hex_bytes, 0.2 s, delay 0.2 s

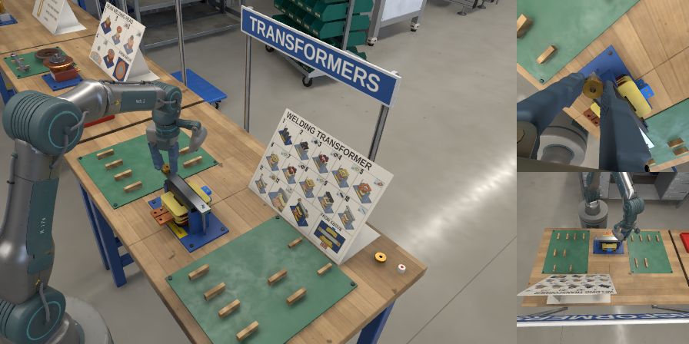R -233 799 979, 0 100 0, 97 0 -26, 31. Base. Camera 929, 3 63 77, 100 -4 0

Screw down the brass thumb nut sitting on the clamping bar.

7FC8037FF80080080083A800800800
